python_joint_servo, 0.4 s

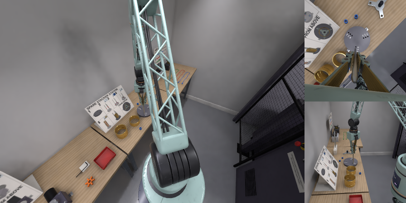R joints 42 39 126 0 15 -166, 486 -408 198, 0 0 -100, -83 -56 0, 11. Torso joints 275. Camera 25 141 908, 39 -60 -70, -84 -54 0
arm.servo_j([0.730, 0.682, 2.194, 0.001, 0.264, -2.897])
arm.gripper.move(0.011)
torso.move(0.275)

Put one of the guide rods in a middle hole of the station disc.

arm.servo_j([0.730, 0.685, 2.196, -0.001, 0.258, -2.894])
arm.gripper.move(0.000)
